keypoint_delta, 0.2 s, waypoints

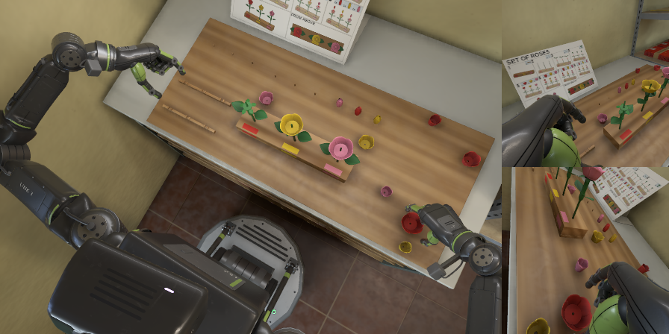R 303 949 45, -13 99 -4, -34 -1 94, 50, tips 15 3 125, 15 91 126, 6 44 74, -10 41 66, -22 39 59. L -306 747 388, 40 84 -35, -73 7 -68, 45, tips 15 -6 124, 15 -87 126, 7 -44 74, -10 -40 66, -21 -40 59. Base. Camera 1017, -13 97 22, 99 14 0

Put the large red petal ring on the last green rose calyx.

R501508502501500496498500505t500500500i500500500m500500500r500500499l500500500 L500500500497500497504500503t500500500m500500499r500500500l500500500 B500500500
